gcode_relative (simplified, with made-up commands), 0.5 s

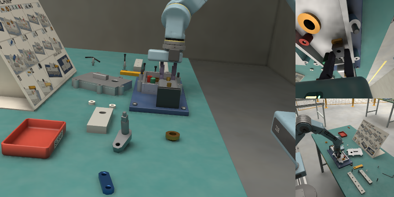R 517 -117 52, 0 13 -99, -100 -2 0, 23. Base. Camera 571 902 317, 1 -95 -31, -100 -4 8

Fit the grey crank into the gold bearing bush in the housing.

G91 G1 X0.1 Y0.7 Z5.9 A0.2 B0.0 C0.1 S38.3
